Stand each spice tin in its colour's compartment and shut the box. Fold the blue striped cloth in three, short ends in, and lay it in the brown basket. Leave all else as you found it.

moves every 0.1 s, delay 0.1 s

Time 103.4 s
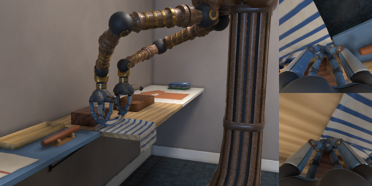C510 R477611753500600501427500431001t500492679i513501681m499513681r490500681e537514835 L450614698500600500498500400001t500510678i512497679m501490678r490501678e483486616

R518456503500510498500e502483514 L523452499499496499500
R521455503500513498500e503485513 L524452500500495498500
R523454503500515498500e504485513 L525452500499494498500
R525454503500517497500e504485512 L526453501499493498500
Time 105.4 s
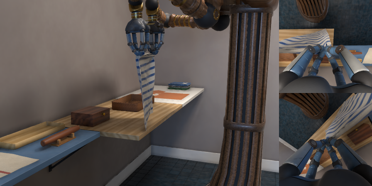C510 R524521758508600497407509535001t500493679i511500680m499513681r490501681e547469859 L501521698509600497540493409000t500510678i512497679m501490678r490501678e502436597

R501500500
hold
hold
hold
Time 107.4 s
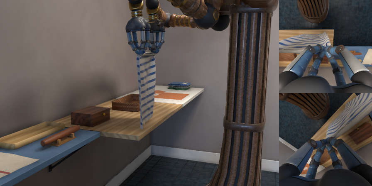C510 R525520760509600496407510536001t500493679i511499680m500513681r490501681e548469860 L501520697510599497540493409000t500510678i512497680m501489678r490501678e502438596

hold
hold
hold
hold
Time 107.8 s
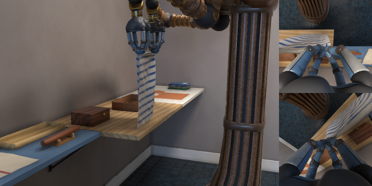C510 R525520759509600496407510536001t500493679i511500680m499513681r490501681e548469860 L501520697510599497540493409000t500510678i512497680m501490678r490500678e502438596

hold
hold
hold
hold
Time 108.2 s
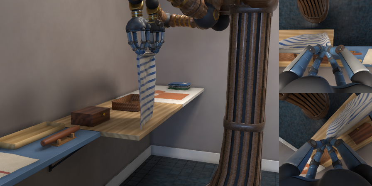C510 R525520759509600496407510536001t500493679i511500680m499513681r490501681e548469860 L501519697510599497540493409000t500510678i512497680m501490678r490500678e502438596

R502500502t500526482i461500470m501459469r539499469
R503500504t500520487i468500478m501466477r532499477e504493503
R504499505t500515491i475501485m501474484r524499484e507487506
R504499506t500512493i480501488m501478487r520499487e508487507
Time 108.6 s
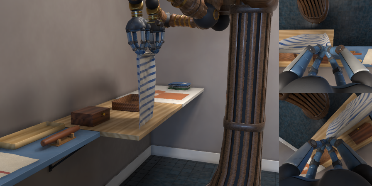C510 R525520760509600496407510536001t500493679i512499681m499513681r490501681e549467860 L501520697510599497540493409000t500510678i512497680m501489678r490500678e502438596

R504499506t500510494i483500490m501481489r517499489e507489505
R504499506t500509495i485500491m501483490r515499491e506494505
R504500506t500508496i486501492m501484491r513499492
R504500507t500507496i487501493m500485492r512499493
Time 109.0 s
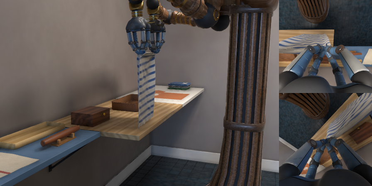C510 R526520761509600496407510536003t500492679i513499681m500514682r489501681e551463862 L502520698510599497540493409000t500509678i512497680m502489678r491500678e502438596

R504500507t500507497i488501494m500486493
R504499506t500506497r511499494
R504499506i488500494m500487493
R504500506
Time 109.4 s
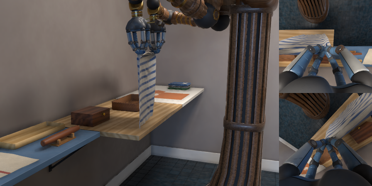C510 R527520763509600496407510536004t500492680i514500682m500515682r488501681e553463864 L502519698510599497540493409000t500509678i512497680m502489678r491500678e502438596

R504500506i488500494
Rm499487494r510499495
Rt500505497
hold
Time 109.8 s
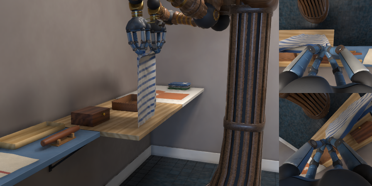C510 R527520765509600496407510536003t500492680i514499682m501515682r488501681e555463865 L502519698510599497540493409000t500509678i512497680m502489678r491500678e502438597

Ri489502494
hold
hold
hold
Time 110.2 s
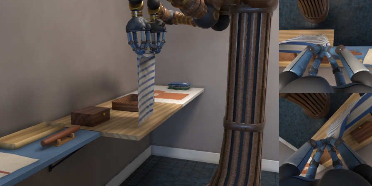C510 R527520765509600496407510536003t500492680i513498682m502515682r488501681e555463865 L502519698510599497540493409000t500509678i512497680m502489678r491500678e502438596

Rm498488494
R506501500500500499500t500510494i482502490m498481489r517499490 L505499497499499500500
R517505495499500496500t500519488i469502480m498467479r530499480 L516499494498499497500
R528510490498501493500t500528480i456502466m498455465r542499466 L528500490497499494500
